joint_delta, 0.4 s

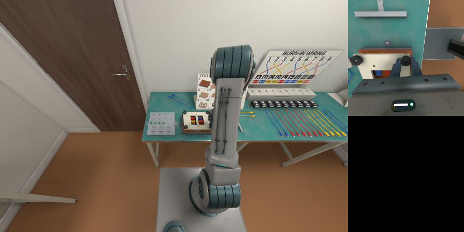R joints -1 35 -22 122 27 28 44, 460 -123 891, 0 0 -100, -100 -8 0, 25. Torso joints 566. Base. Camera 0 149 1572, 63 -1 -78, -1 -100 0

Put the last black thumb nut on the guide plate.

R405530384500633534863492 B500500500
